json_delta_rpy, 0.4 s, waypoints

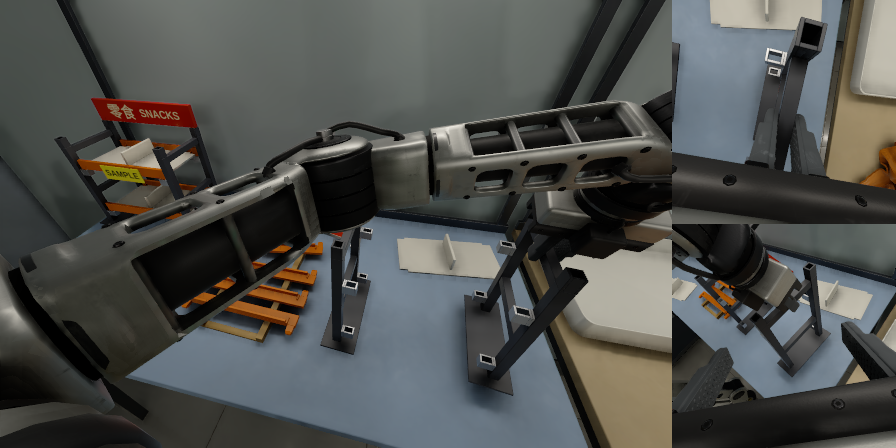R 412 -255 379, 39 73 -56, 85 -52 -8, 110. L 491 -126 268, 32 3 -95, 11 -99 0, 14. Base. Head 24 39. Camera 119 35 547, 70 32 -64, 41 -91 0

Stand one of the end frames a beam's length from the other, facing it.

{"right": {"position": {"x": -1.0, "y": 0.5, "z": 0.5}, "rotation": {"roll": 0.0, "pitch": -0.1, "yaw": 0.0}}, "left": {"position": {"x": 3.6, "y": -3.6, "z": 5.0}, "rotation": {"roll": -0.1, "pitch": -0.2, "yaw": 2.2}, "grip": 0.00}}
